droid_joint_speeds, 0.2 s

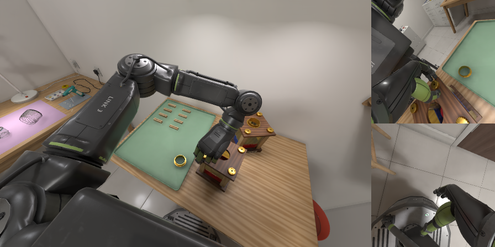R joints -35 14 -5 41 -92 8 -133, -63 -312 445, 37 52 -77, -37 -67 -64, 96, tips 15 -12 123, 21 106 124, 4 106 125, -13 107 122, -28 104 102. L joints 99 8 -102 93 128 -103 -127, 322 25 1016, 0 1 -100, 85 -53 -1, 31, tips 15 -24 125, 24 -70 125, 6 -70 126, -10 -40 66, -21 -39 60. Torso joints 457. Base. Head 19 48. Camera 95 23 1424, 63 22 -74, 32 -95 0

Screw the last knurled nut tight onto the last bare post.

[-0.01, 0.01, -0.02, 0.02, -0.04, -0.01, 0.07, 0.00, 0.000, 0.000, 0.000, 0.000, 0.000, 0.000, 0.000, 0.000, 0.000, 0.000, 0.000, 0.000, 0.000, 0.000, 0.000, 0.01, 0.46, -0.06, 0.09, 0.39, 0.73, 1.19, 0.68, 0.000, 0.000, 0.000, 0.000, 0.000, 0.000, 0.000, 0.000, 0.000, 0.000, 0.000, 0.000, 0.000, 0.000, 0.000, -0.002, 0.000, 0.000, 0.00, 0.00, 0.00]
